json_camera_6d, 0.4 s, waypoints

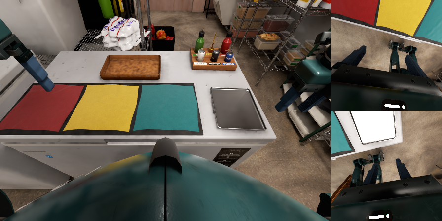R 322 -10 360, -1 61 79, 100 0 0, 50. L -311 -54 302, 1 61 79, 100 -1 0, 110. Base. Head 0 52. Camera 1315, 0 -61 -79
{"right": {"position": [0.322, -0.010, 0.360], "rotation": [0.001, -0.793, 0.609, 1.000, 0.004, 0.005], "gripper": 0.050}, "left": {"position": [-0.311, -0.054, 0.302], "rotation": [-0.011, -0.791, 0.612, 1.000, -0.013, 0.001], "gripper": 0.110}, "base": [0.000, 0.000, 0.000], "head": [-0.002, 0.909]}

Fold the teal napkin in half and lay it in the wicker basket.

{"right": {"position": [0.322, -0.003, 0.368], "rotation": [0.001, -0.793, 0.609, 1.000, 0.005, 0.005], "gripper": 0.050}, "left": {"position": [-0.311, -0.048, 0.310], "rotation": [-0.011, -0.791, 0.612, 1.000, -0.013, 0.002], "gripper": 0.110}, "base": [0.000, 0.000, 0.000], "head": [-0.001, 0.909]}
